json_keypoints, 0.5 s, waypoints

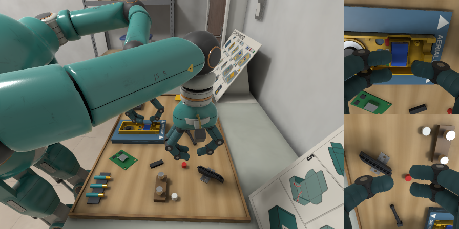R 585 -199 115, 0 0 -100, -100 -9 0, 17, tips 0 -18 129, 12 17 131, -12 16 130. L 438 20 60, 5 0 -100, 100 0 5, 20, tips 0 19 130, 12 -18 131, -12 -18 130. Base. Camera 553 -517 430, -4 84 -54, 100 4 -2
{"right": {"points": [584.5, -198.9, 234.6, 603.4, -197.0, 114.7, 566.4, -200.5, 114.6], "thumb": [0.0, -17.7, 129.5], "index": [11.5, 16.6, 130.9], "middle": [-11.5, 16.4, 130.2]}, "left": {"points": [431.5, 20.8, 179.7, 458.2, 20.4, 61.0, 418.0, 20.5, 58.8], "thumb": [0.0, 19.2, 129.6], "index": [11.5, -18.3, 130.8], "middle": [-11.5, -18.1, 130.4]}, "base": [0.0, 0.0, 0.000]}

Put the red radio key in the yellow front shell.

{"right": {"points": [568.7, -149.4, 188.6, 586.9, -145.3, 68.7, 551.3, -153.4, 68.6], "thumb": [0.0, -17.9, 129.6], "index": [11.5, 16.5, 130.9], "middle": [-11.5, 17.7, 130.4]}, "left": {"points": [510.3, 103.7, 199.8, 533.0, 101.1, 80.6, 497.2, 105.6, 79.2], "thumb": [0.0, 17.6, 129.1], "index": [11.5, -16.0, 129.7], "middle": [-11.5, -17.5, 130.3]}, "base": [-0.6, 0.3, 0.000]}
